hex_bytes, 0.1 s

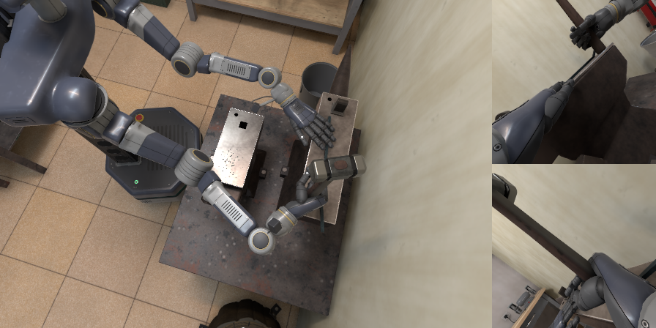R 186 718 232, 16 -7 98, 98 -10 -17, 0, tips 10 41 119, 21 29 115, 7 41 67, -9 37 66, -19 38 64. L 206 880 390, 39 83 -40, -51 56 65, 30, tips 56 -104 74, 27 -143 97, 4 -154 102, -18 -145 98, -40 -122 86. Camera 1646, 0 95 32, 100 0 0

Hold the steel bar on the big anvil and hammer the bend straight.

84680780880F7D77FEFFF80D8837B281978D79C8008008008008008008008008007FF7FE807800800800D8F800800800800800800800800800800800800800800800
